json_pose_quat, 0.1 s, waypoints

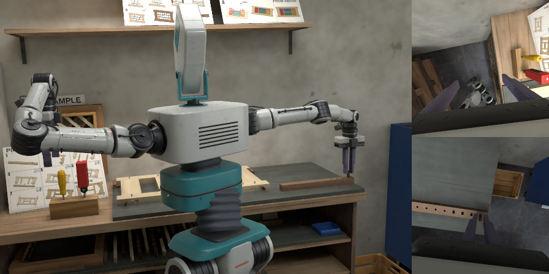R -17 -823 80, 0 0 -100, -43 -90 0, 19. L 330 419 306, 0 0 -100, 88 -47 0, 128. Base. Camera -1072 835 620, 78 -60 -19, -62 -79 -4
{"right": {"position": [-0.017, -0.823, 0.080], "rotation": [0.001, -0.975, 0.220, 0.001], "gripper": 0.019}, "left": {"position": [0.330, 0.419, 0.306], "rotation": [0.002, 0.858, 0.513, 0.001], "gripper": 0.128}, "base": [0.000, 0.000, 0.000]}

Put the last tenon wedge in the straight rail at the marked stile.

{"right": {"position": [-0.016, -0.824, 0.081], "rotation": [0.001, -0.975, 0.220, 0.003], "gripper": 0.000}, "left": {"position": [0.331, 0.419, 0.306], "rotation": [0.003, 0.862, 0.508, 0.001]}, "base": [0.000, 0.000, -0.001]}
